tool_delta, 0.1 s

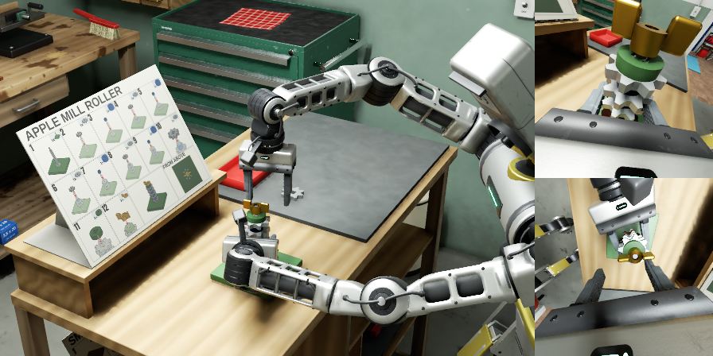R -3 817 1384, 1 100 0, -97 1 22, 70. L -26 927 1392, 14 31 94, 99 0 -15, 57. Base. Camera 1008, 0 49 87, 100 1 0

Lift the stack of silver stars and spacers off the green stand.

R528504500499500510501 L500500500500500500486 B500500500
